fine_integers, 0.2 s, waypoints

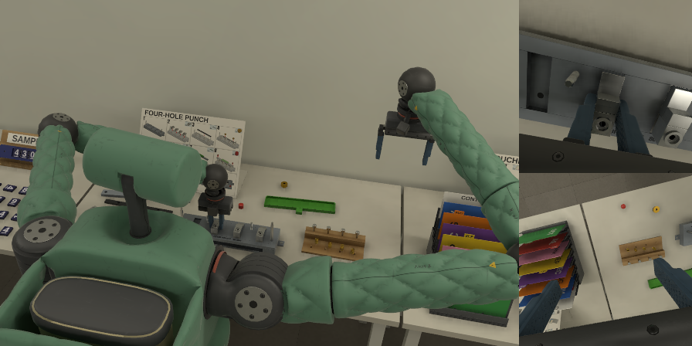R 556 -525 512, 0 0 -100, 0 100 0, 110. L 678 32 53, 0 0 -100, 0 -100 0, 24. Base. Camera -670 -395 1296, 79 16 -59, 21 -98 2
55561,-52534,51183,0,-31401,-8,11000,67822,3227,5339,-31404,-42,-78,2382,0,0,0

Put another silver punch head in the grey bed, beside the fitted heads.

55557,-52558,51176,0,-31401,10,11000,67870,3261,5318,-31404,-43,-82,3882,-1,1,-3
